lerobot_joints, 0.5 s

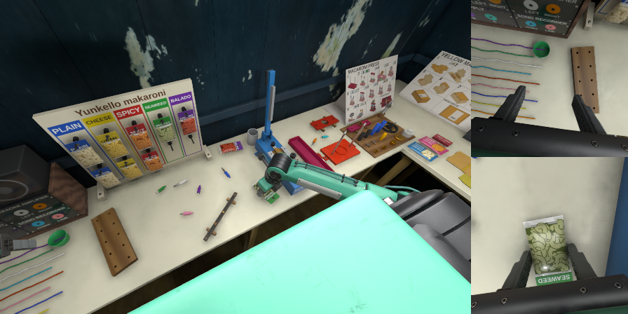R joints 4 50 -31 112 40 -77 23, 452 -323 16, 16 4 -99, 25 -97 0, 56. L joints 103 85 -119 129 64 -63 -130, 472 419 233, 34 0 -94, 0 -100 0, 73. Torso joints 702. Base. Camera 135 -20 748, 57 -28 -77, -43 -90 1
{"right_j1.pos": 4.2, "right_j2.pos": 49.8, "right_j3.pos": -31.0, "right_j4.pos": 112.5, "right_j5.pos": 40.0, "right_j6.pos": -77.3, "right_j7.pos": 22.8, "right_grip.pos": 51, "left_j1.pos": 102.9, "left_j2.pos": 85.4, "left_j3.pos": -119.2, "left_j4.pos": 129.3, "left_j5.pos": 63.9, "left_j6.pos": -63.3, "left_j7.pos": -129.9, "left_grip.pos": 66, "t1.pos": 701.9, "forward.pos": 0.0, "left.pos": 0.0, "turn_left.pos": 0.0}

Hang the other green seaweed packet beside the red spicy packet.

{"right_j1.pos": 4.4, "right_j2.pos": 49.8, "right_j3.pos": -31.1, "right_j4.pos": 112.4, "right_j5.pos": 39.9, "right_j6.pos": -77.5, "right_j7.pos": 22.8, "right_grip.pos": 46, "left_j1.pos": 102.9, "left_j2.pos": 85.4, "left_j3.pos": -119.2, "left_j4.pos": 129.3, "left_j5.pos": 63.9, "left_j6.pos": -63.3, "left_j7.pos": -129.9, "left_grip.pos": 66, "t1.pos": 701.9, "forward.pos": -0.1, "left.pos": 0.1, "turn_left.pos": 0.0}
